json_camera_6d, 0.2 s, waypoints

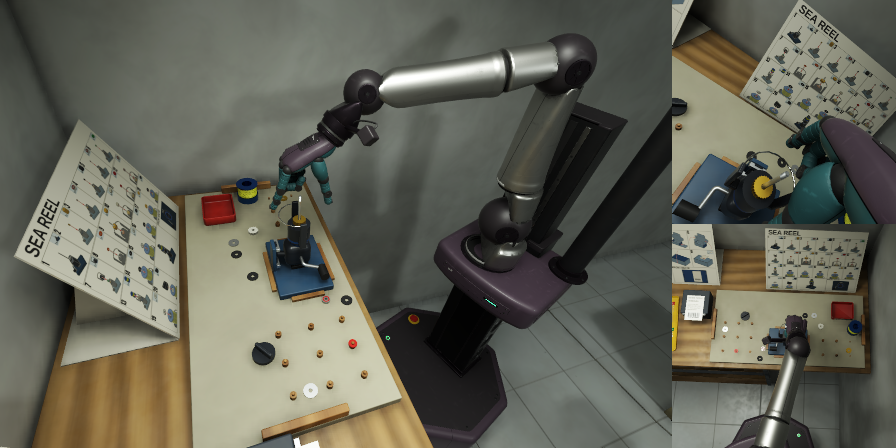R -71 -45 694, -9 81 58, -95 11 -30, 69, tips 15 -12 123, 15 101 125, 6 44 74, -10 40 66, -22 39 59. Base. Camera 1484, 9 -76 -64
{"arm": {"position": [-0.071, -0.045, 0.694], "rotation": [0.303, 0.580, -0.756, -0.948, 0.106, -0.299], "gripper": 0.069, "thumb": [0.015, -0.012, 0.123], "index": [0.015, 0.101, 0.125], "middle": [0.006, 0.044, 0.074], "ring": [-0.010, 0.040, 0.066], "little": [-0.022, 0.039, 0.059]}, "base": [0.000, 0.000, 0.000]}

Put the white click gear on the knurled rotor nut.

{"arm": {"position": [-0.075, -0.056, 0.691], "rotation": [0.309, 0.579, -0.754, -0.946, 0.110, -0.304], "gripper": 0.049, "thumb": [0.015, 0.005, 0.123], "index": [0.015, 0.090, 0.125], "middle": [0.006, 0.044, 0.074], "ring": [-0.010, 0.040, 0.066], "little": [-0.022, 0.039, 0.059]}, "base": [0.000, 0.000, 0.000]}
